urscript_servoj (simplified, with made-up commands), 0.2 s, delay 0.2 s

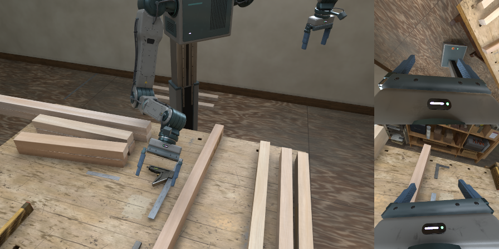R joints 16 18 93 -22 -71 30, 662 -490 1046, 55 -60 -58, -57 -78 26, 110. L joints -21 143 123 127 -45 28, 452 379 1280, 0 0 -100, 0 -100 0, 110. Torso joints 940. Camera 1279 -687 1743, -71 36 -60, 46 89 0
right: servoj([0.2802, 0.3126, 1.6251, -0.3769, -1.2427, 0.5229])
right: rq_move(0)
left: servoj([-0.3738, 2.5008, 2.1467, 2.2227, -0.7772, 0.4851])
left: rq_move(0)
set_torso([0.940])

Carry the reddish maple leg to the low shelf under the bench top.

right: servoj([0.4053, 0.1650, 1.4578, -0.2643, -1.4468, 0.7353])
left: servoj([-0.3725, 2.5001, 2.1481, 2.2221, -0.7775, 0.4860])
